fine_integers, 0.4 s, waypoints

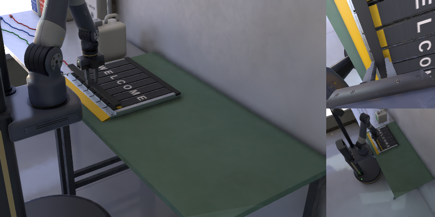R 317 139 69, 0 0 -100, 100 -1 0, 27. Base. Camera -513 -1577 1026, 50 71 -50, 82 -57 2
31671,13942,6902,22348,22067,-28,2718,0,0,0

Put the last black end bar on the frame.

29570,13928,5369,22338,22069,-31,36,2,4,0
